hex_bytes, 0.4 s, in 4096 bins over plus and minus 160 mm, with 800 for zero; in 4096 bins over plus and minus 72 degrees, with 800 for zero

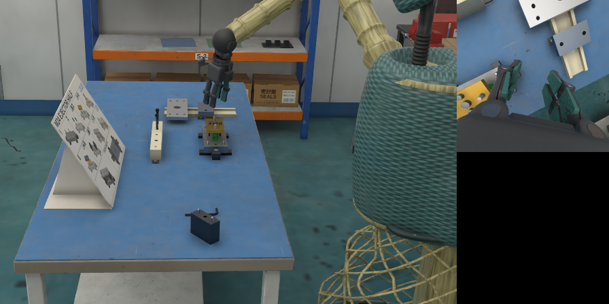R -20 800 2214, -12 97 20, 61 -9 79, 52. Base. Camera 922, 1 42 91, 100 -3 0

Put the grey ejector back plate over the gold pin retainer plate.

B39A8095675289CAAC670800800800
